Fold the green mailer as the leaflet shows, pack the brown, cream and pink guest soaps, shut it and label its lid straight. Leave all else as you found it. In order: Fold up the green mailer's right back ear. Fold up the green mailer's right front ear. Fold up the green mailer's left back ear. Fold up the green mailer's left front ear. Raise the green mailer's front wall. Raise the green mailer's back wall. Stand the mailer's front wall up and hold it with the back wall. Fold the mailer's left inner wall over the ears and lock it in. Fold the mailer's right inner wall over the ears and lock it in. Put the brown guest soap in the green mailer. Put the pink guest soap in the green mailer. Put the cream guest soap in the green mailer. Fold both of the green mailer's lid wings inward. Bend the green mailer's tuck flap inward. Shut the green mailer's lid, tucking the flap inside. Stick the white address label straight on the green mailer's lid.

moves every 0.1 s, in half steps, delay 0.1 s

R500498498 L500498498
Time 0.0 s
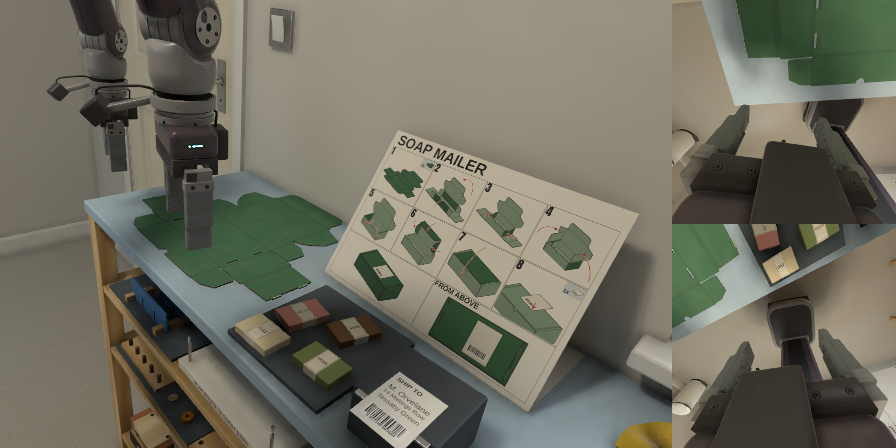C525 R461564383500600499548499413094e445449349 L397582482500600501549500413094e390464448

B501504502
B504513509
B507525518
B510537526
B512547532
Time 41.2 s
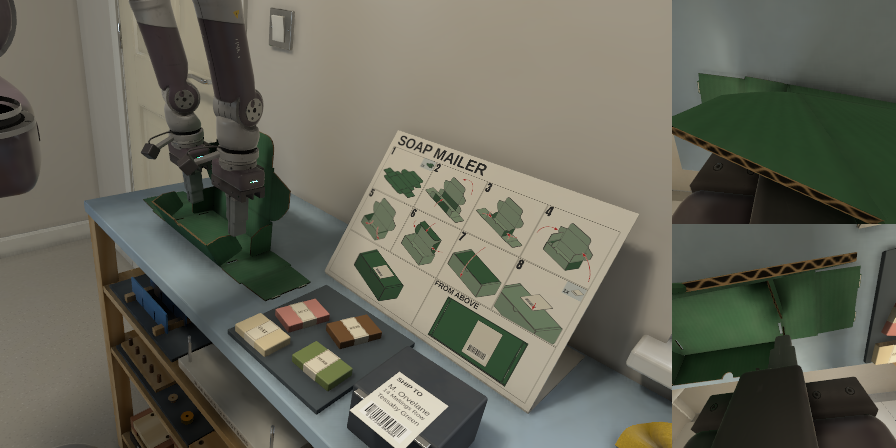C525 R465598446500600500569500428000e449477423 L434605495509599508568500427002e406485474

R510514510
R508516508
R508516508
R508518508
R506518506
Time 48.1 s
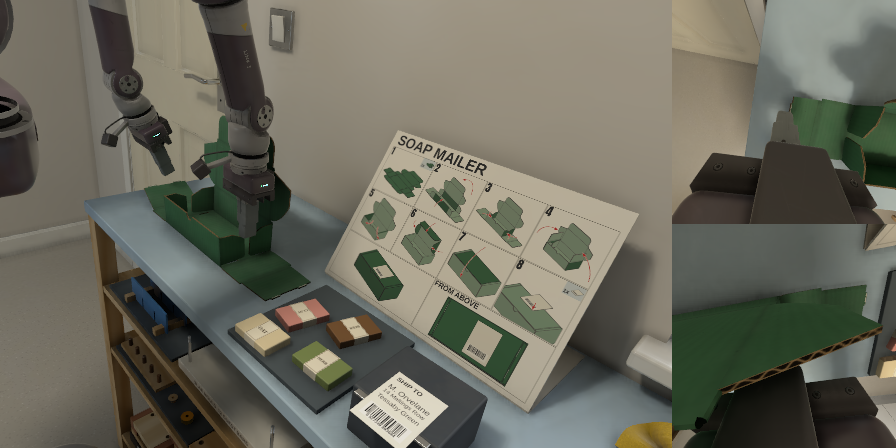C525 R469602451501600500569500428000e451482425 L411600521530591529569500428000e384481491

L502530514515498468500
L504528508513496466500
L506524506507496466500
L506518502499498472500
L506512496493498480500
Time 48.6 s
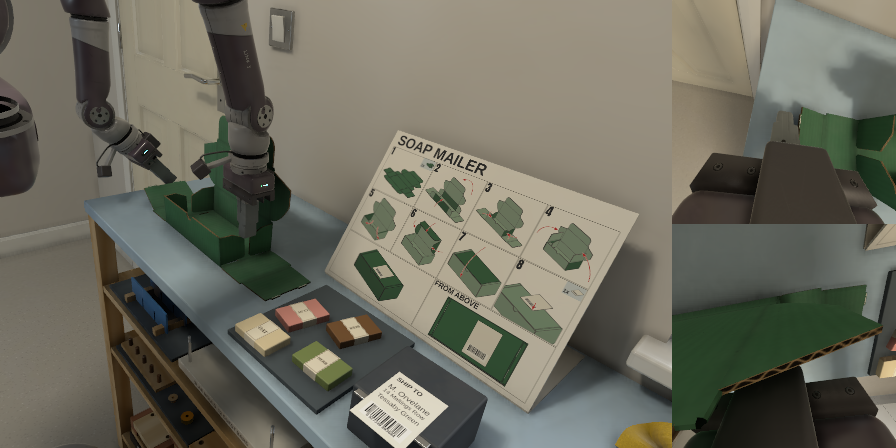C525 R469602451501600500569500428000e451482425 L412607525555573540569488428000e377497497

L510500492490500484500
L514486486488500486500
L516476484484500484500
L519472481481500483500
L519472481481500483500
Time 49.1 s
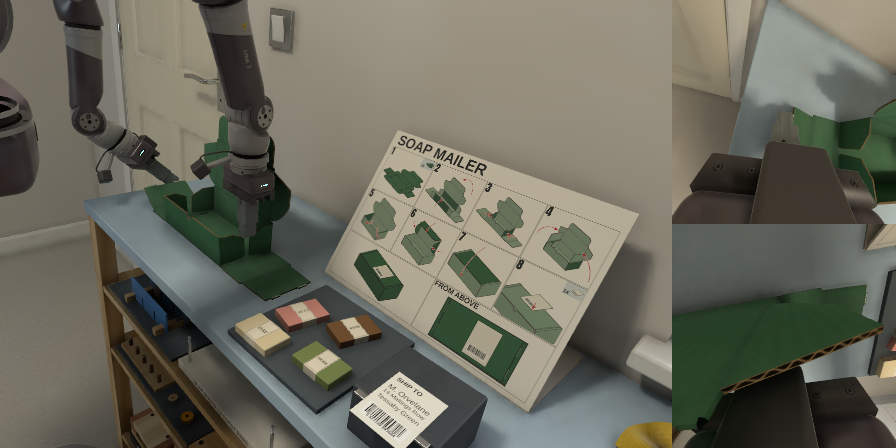C525 R469602452501600500569500428000e451482425 L414606523566567533566469431000e374499500

L521474479484500484500
L523478477486500486500
L525478475490500488500
L525474475494502494500
L525470473498502498520
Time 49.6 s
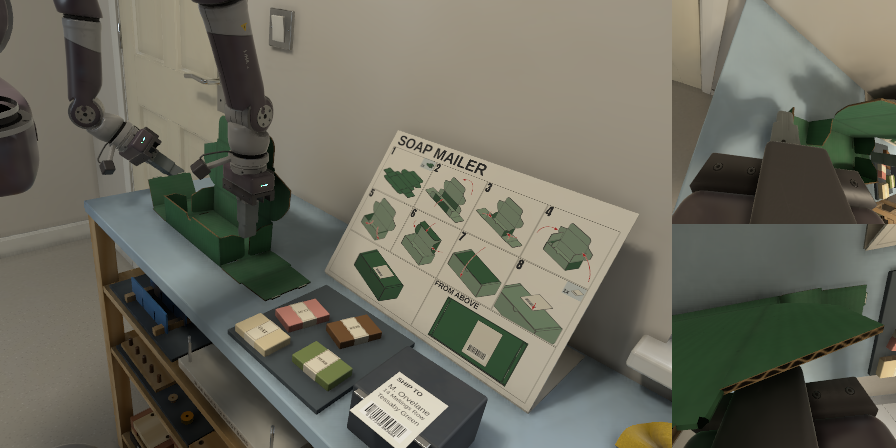C525 R469602452501600500569500428000e451482425 L419599517575562524561451437000e374495499

L525472475
L525480475500500500540
L523488477500500500525
L525496475500500500518
L529502471
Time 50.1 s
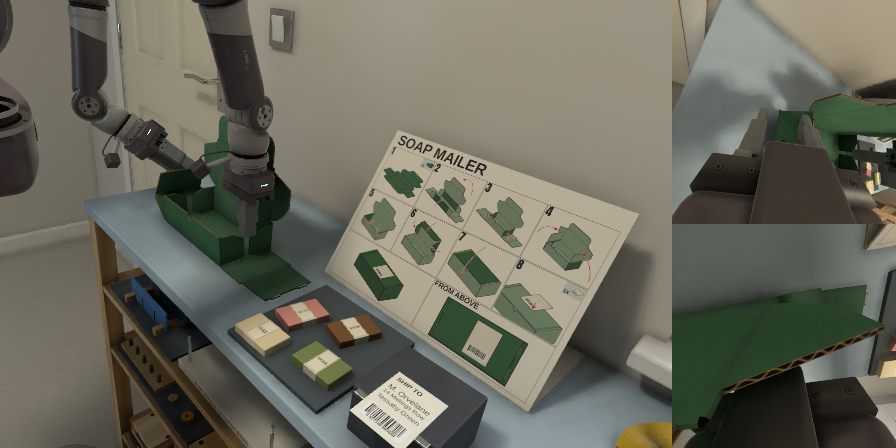C525 R469602452501600500569500428000e451482425 L425593511576561523560450438044e380490495

L533506467
L535510463
L537514461500502502491
L535518461502502504500
L531518465506502506490
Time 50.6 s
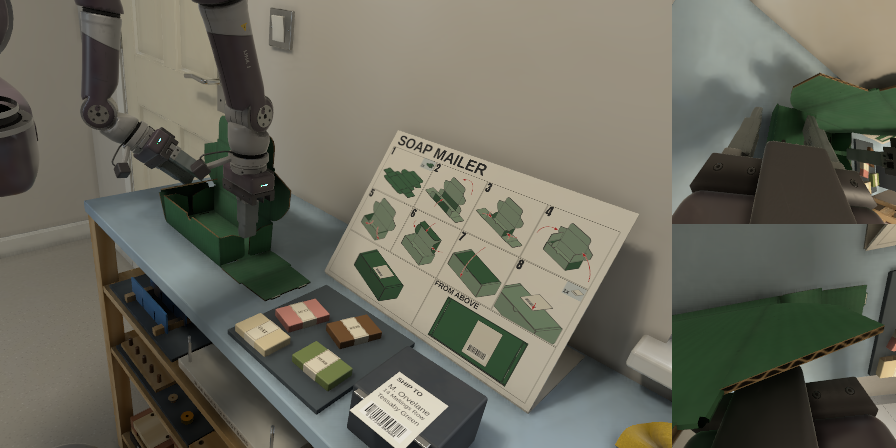C525 R469602452501600500569500428000e451482425 L434595502576561523560450438056e390491488

L521516477512500512500
L514516488519500517491
L506518496521500521500
L500518502523500523490
L498520504523500521493
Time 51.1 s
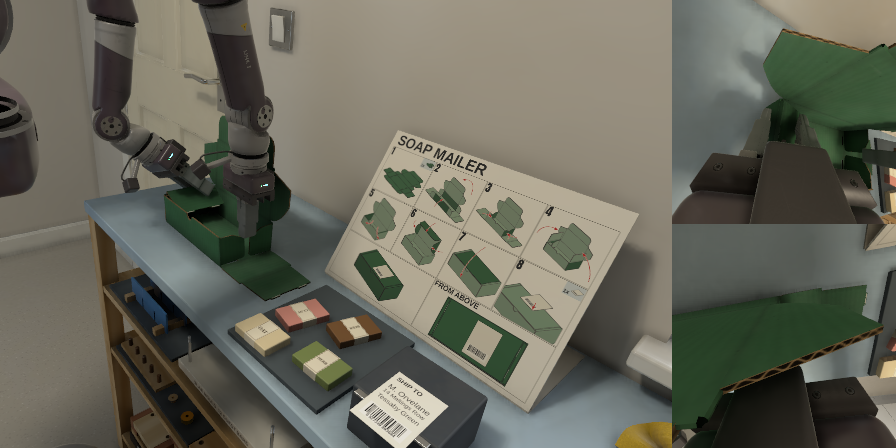C525 R469602452501600500569500428000e451482425 L439600497568566531565466432037e400493478

L500522502521500519497
L500522502519500519500
L498518504517500518496
L496518504512500514500
L496518504510500512500
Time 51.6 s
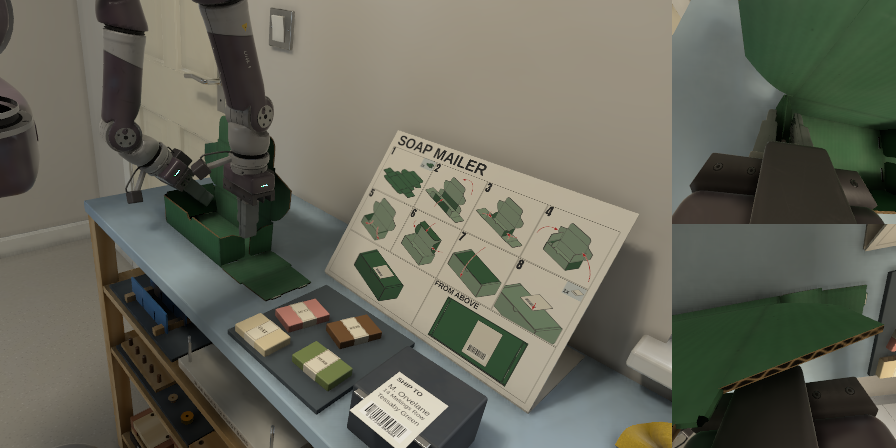C525 R469602451501600500569500428000e451482425 L439605497556570544568491428022e406496471

L496512506508500508500
L496508504504498506497
L496508504504498504500
L496510504504500504500
L496510506504500504500
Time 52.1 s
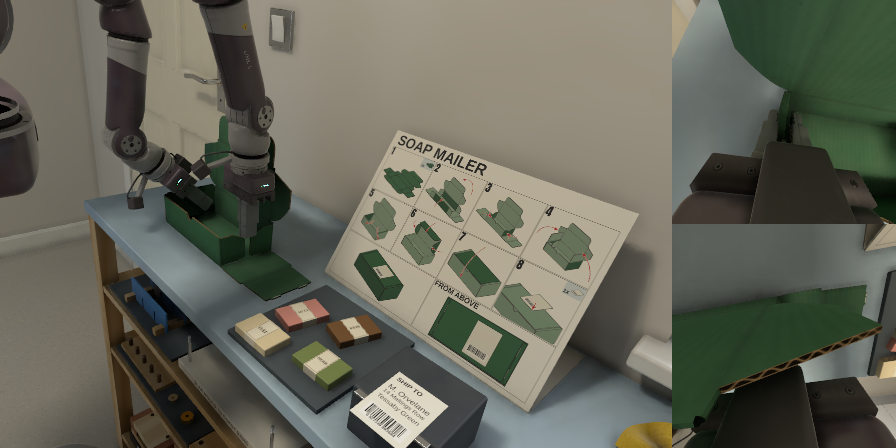C525 R469602451501600500569500428000e451482425 L439607498551570549569500427020e408498468

L496510506504500504480
hold
hold
hold
hold
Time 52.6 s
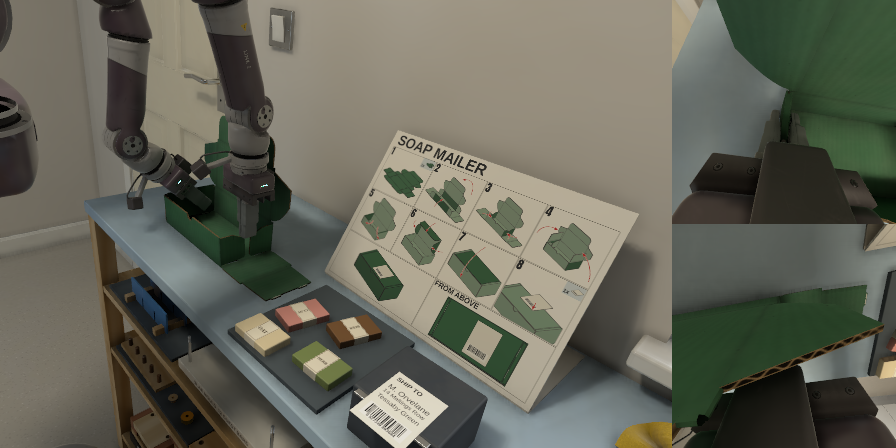C525 R469602452501600500569500428000e451483425 L438607498550571549569502427014e408498468

hold
L500508502502500500510
L500506502502500500505
L500502502
L500500502
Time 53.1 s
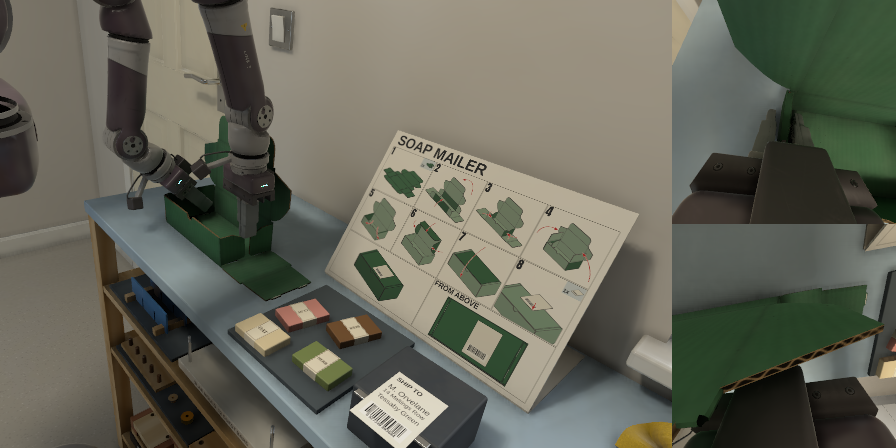C525 R469602452501600500569500428000e451482425 L438608498550572549569502427022e408498468

L502498502
hold
hold
hold
L500500502502498500481
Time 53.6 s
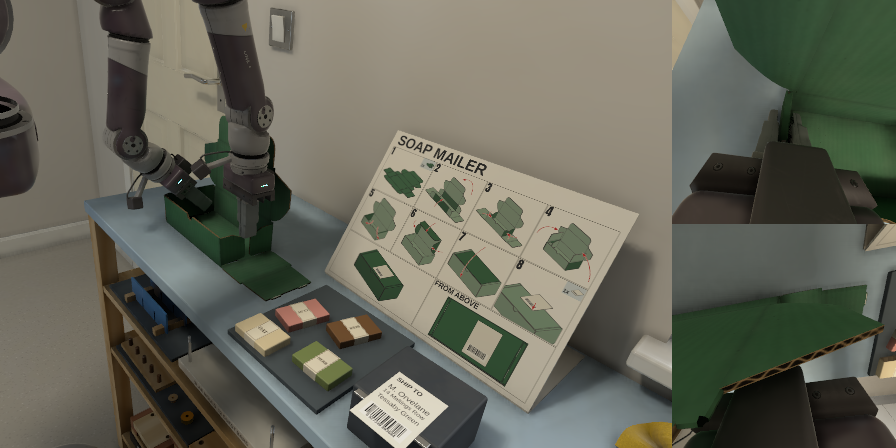C525 R469602452501600500569500428000e451482425 L438607498550571550568503427019e408498468

hold
hold
hold
hold
hold
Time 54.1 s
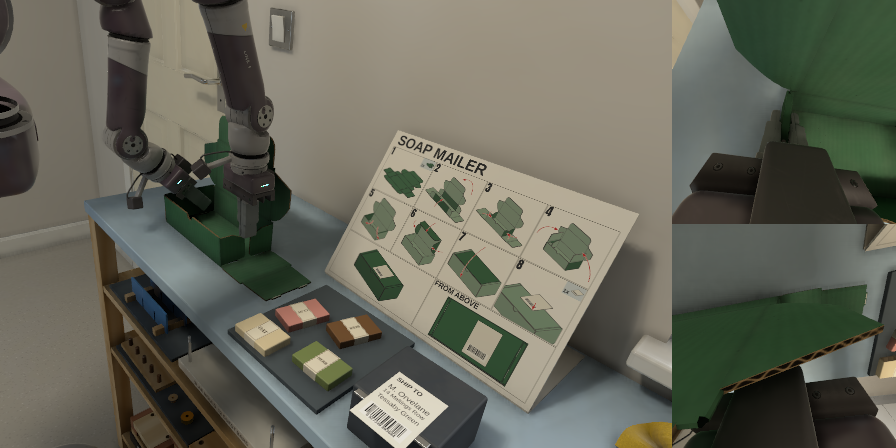C525 R469602452501600500569500428000e451482425 L438607498550571549569503427013e408498468

hold
hold
L502504500504500500507
L502508500
L502514500502498500507
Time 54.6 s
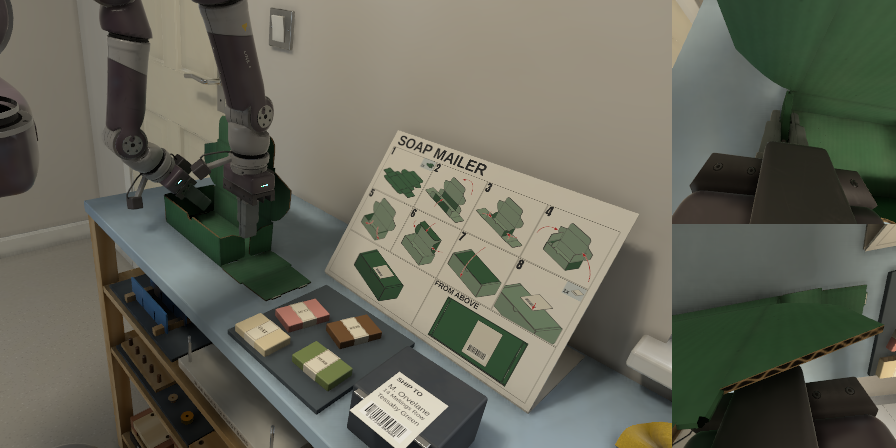C525 R469602452501600500569500428000e451482425 L438607498550571550569503427013e408498468

L502518500502498500507
L502520500502500500507
L502522500502500500510
L502522500504500500503
L502520502
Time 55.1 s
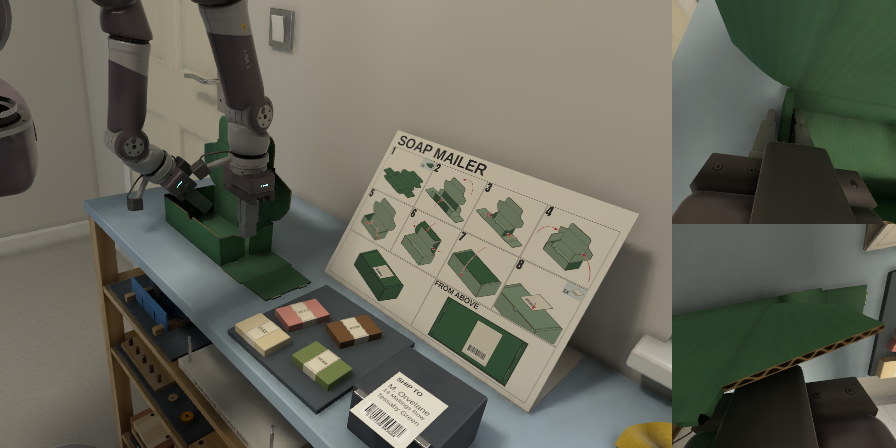C525 R469602452501600500569500428000e451483425 L438609498549572549569503427024e408499468

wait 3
L502518504506498496500
hold
hold
L502512504
L502506504
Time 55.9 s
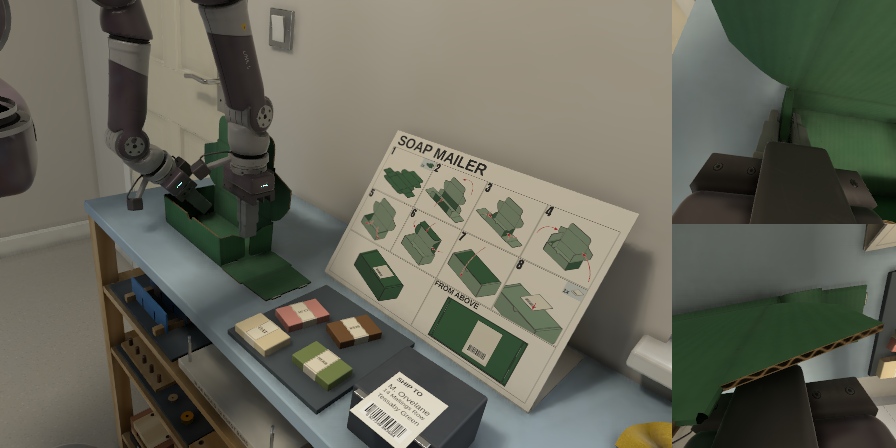C525 R469602452501600501569500428000e451483425 L438609498549573548568503427018e408499469

L502500504
L502496504
hold
hold
hold
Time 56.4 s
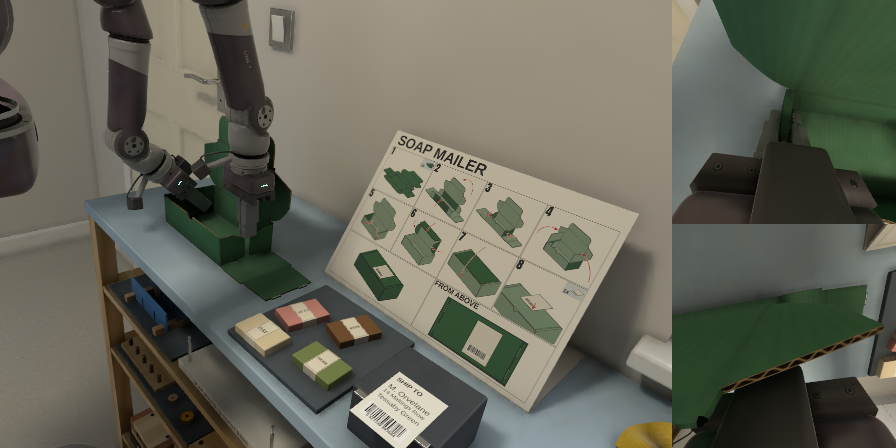C525 R469602452501600500569500428000e451482425 L438608498549572549568503427017e408498468

hold
hold
L502502502502498498482
Le506506502
hold
hold
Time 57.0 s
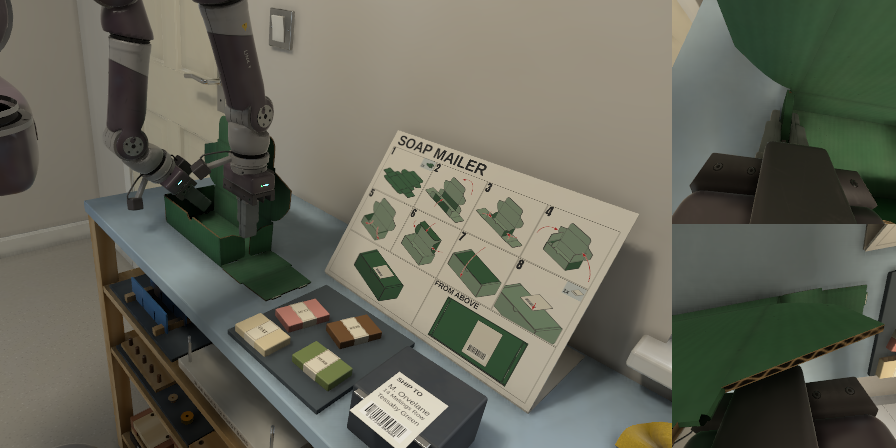C525 R469602452501600500569500428000e451482425 L438608498549571550569503428013e408498468

hold
hold
L502506500504500500507
L502510500
L502512500
L502516500504500500507
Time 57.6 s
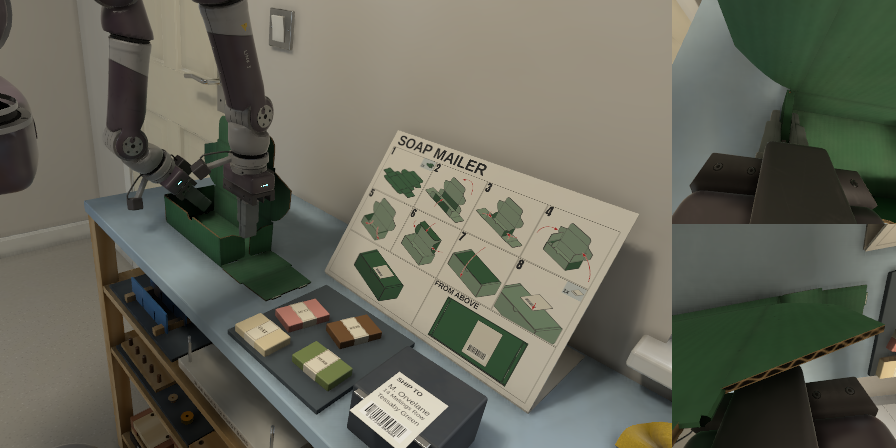C525 R469602452501600500569500428000e451482425 L438608498550571549569502427013e408498469

L502520500
L502520500502500500507
L502520500502500500507
L502520500
hold
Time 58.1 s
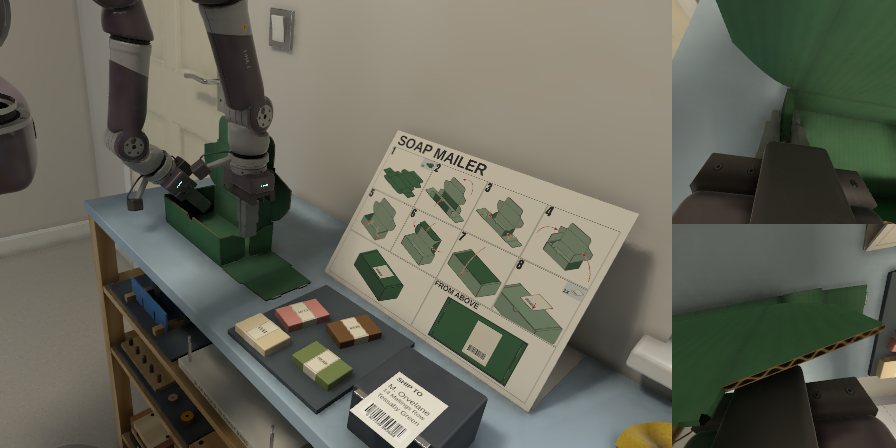C525 R469602452501600501569500428000e451483425 L438609498549572549569503427015e408499469

hold
L504518502506500498510
L504518502506500498503
L504516502506498496497
hold
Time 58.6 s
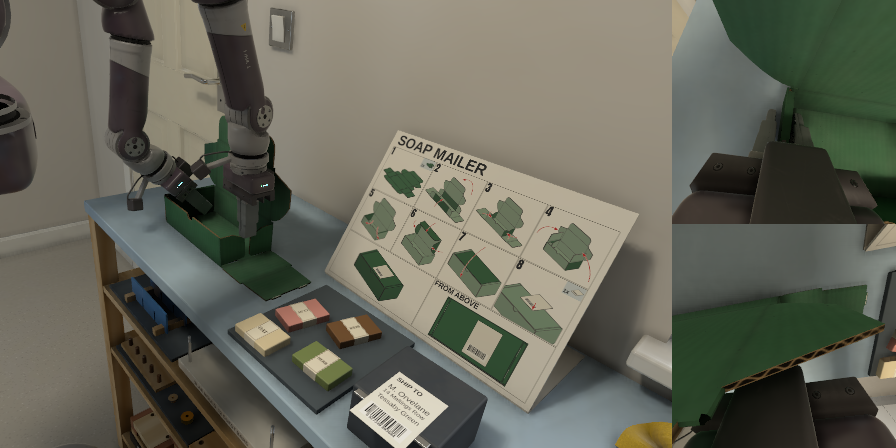C525 R469602452501600501569500428000e451483425 L438609498548573548568503427017e409499469

hold
L504518502506498494497
hold
hold
hold
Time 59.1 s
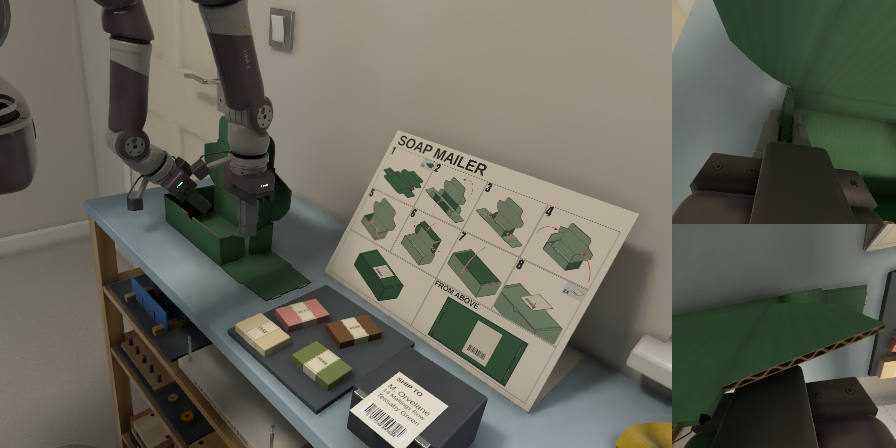C525 R469602452501600501569500428000e451483425 L438609498548573548568502427018e408499469

R498502496 L504514502
R502486494 L502510502506498492500
R517468479 L502508502
R535458461 L500506502
R550480443 L500506502
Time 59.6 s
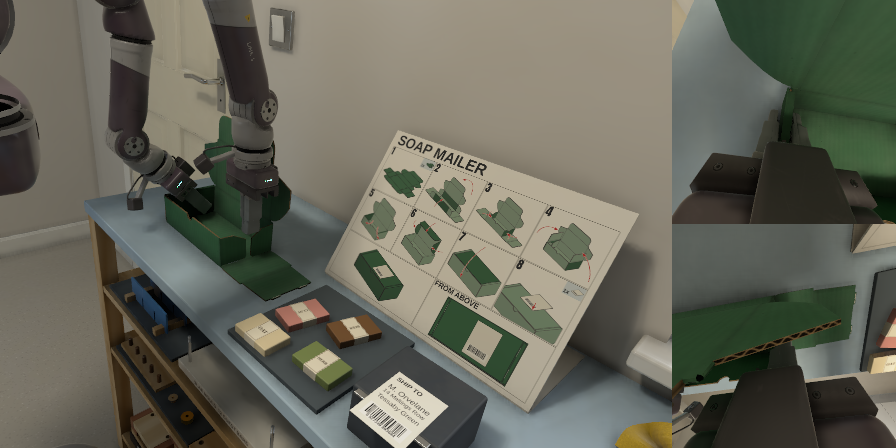C525 R470598450500600500569500428000e452479423 L438609498549573548568502427018e408498469

R562506432 L500506502504498496482
R564524428
R562534428498502500500
R560540432
R554542438
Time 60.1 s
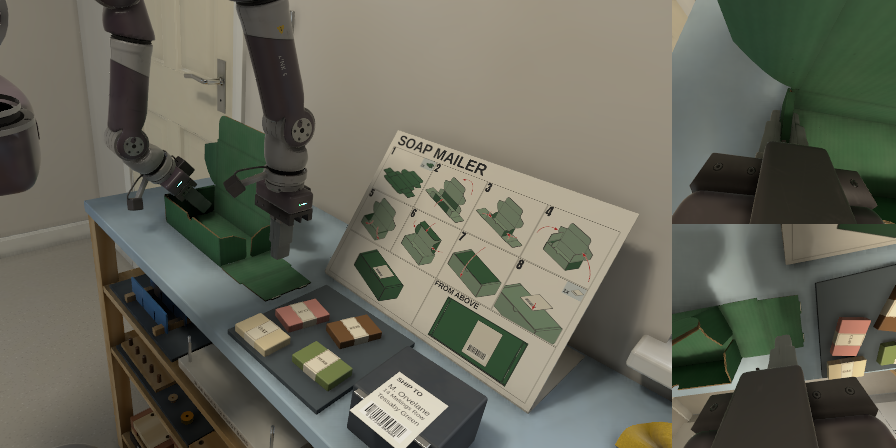C525 R488601431499600500569501427000e464480412 L438609498549573548569501427013e408498469

R533530461500500498500
R512512486
hold
R498500500
hold
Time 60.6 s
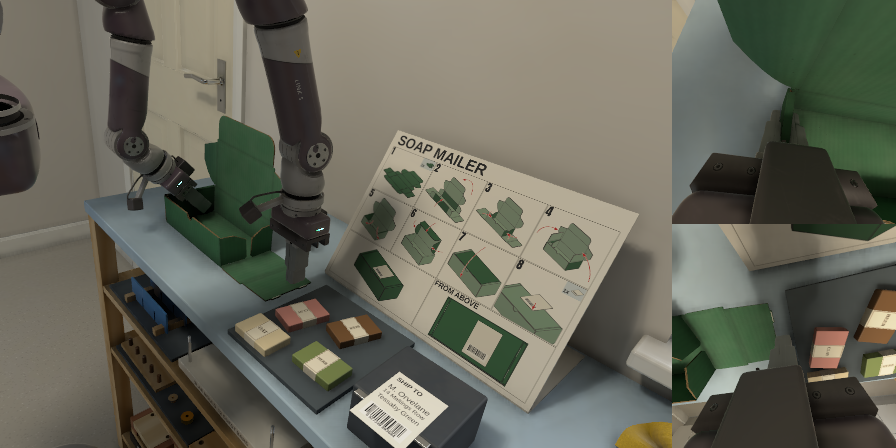C525 R494606424500600500569500427000e470485407 L438609498549573548569501427013e408498469

hold
L500508502506500496500
hold
hold
R498500502
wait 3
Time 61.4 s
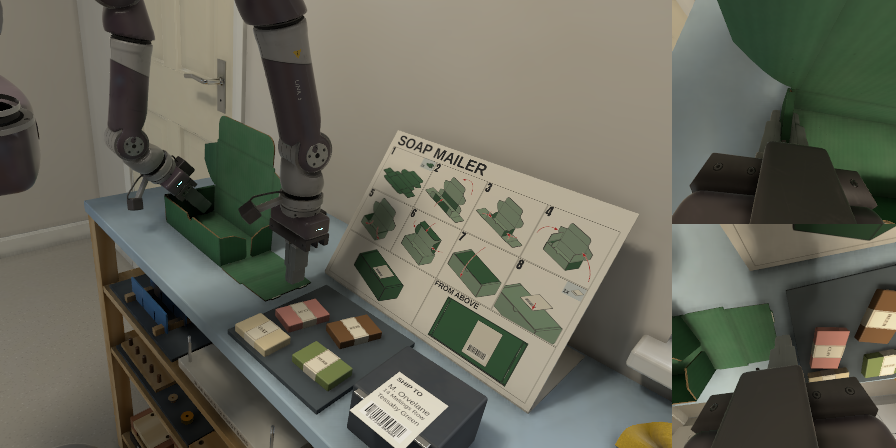C525 R494606424500600500569500427000e470485408 L438609498549573548569501427013e408498469

R500520498
R500540498
R498538500
R498524502
R496514502
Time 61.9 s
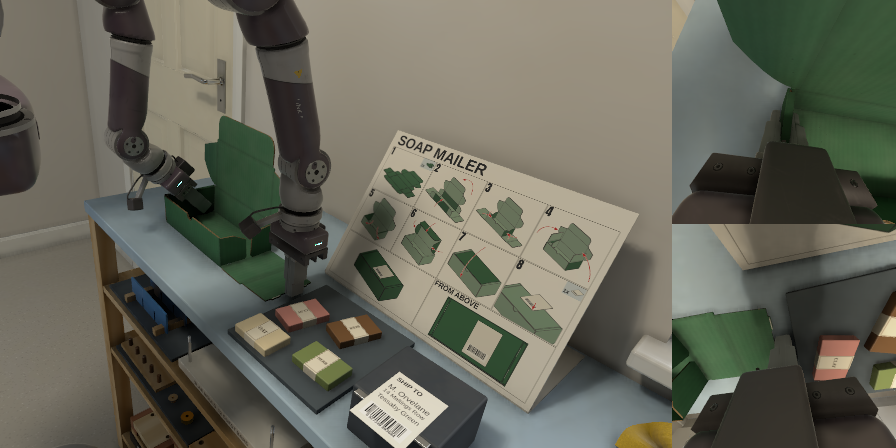C525 R494613424500600500569500427000e471491408 L438609498549573548569501427013e408498469

R494508504
R492504506
R492500506
R494496506500502500500
R496488504
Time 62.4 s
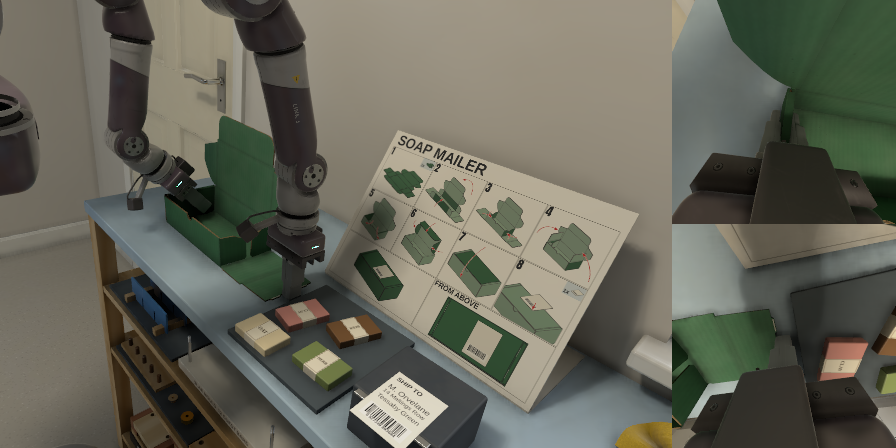C525 R493615425500600500569500427000e471493409 L438609498549573548569501427013e408498469

R494474504
R492466506
R488464510
R486464512
R482468517
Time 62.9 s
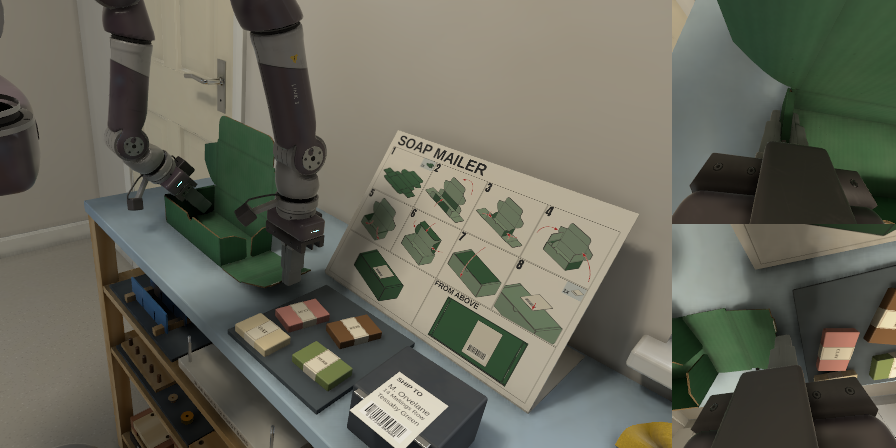C525 R492607426500600500568499427000e469487409 L438609498549573548569501427013e408498469

R479474521
R477478523
R477482523
R477488523
R477490523
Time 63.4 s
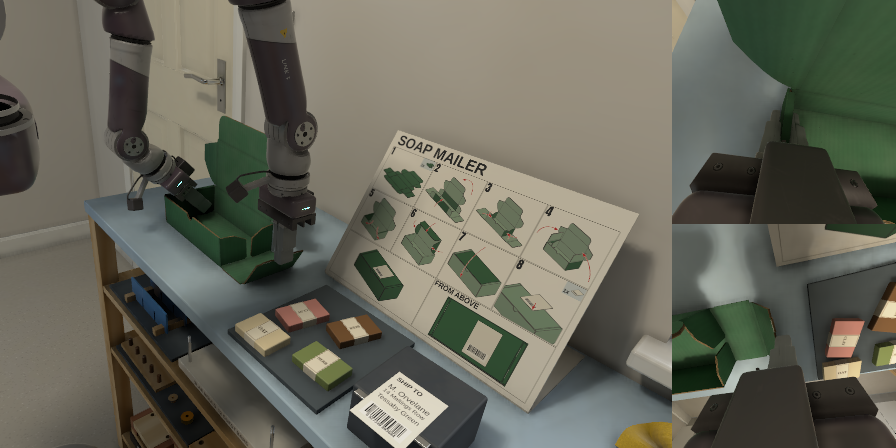C525 R487601431501600499568499427000e465481412 L438609498549573548569501427013e408499469

R484496514
R492500506
hold
hold
R510500496510500490500
